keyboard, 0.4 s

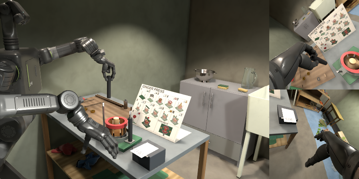R -125 444 703, 0 100 0, 100 0 -4, 96, tips 15 -12 123, 21 106 124, 4 106 125, -13 107 122, -28 104 102. L -149 302 1256, 1 100 0, -78 1 -63, 14, tips 15 -31 124, 24 -61 126, 5 -60 125, -10 -43 56, -22 -42 51. Base. Camera 1434, 0 28 96, 100 -1 0

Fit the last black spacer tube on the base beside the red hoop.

R> s1 L> a22 r2 s53 x14
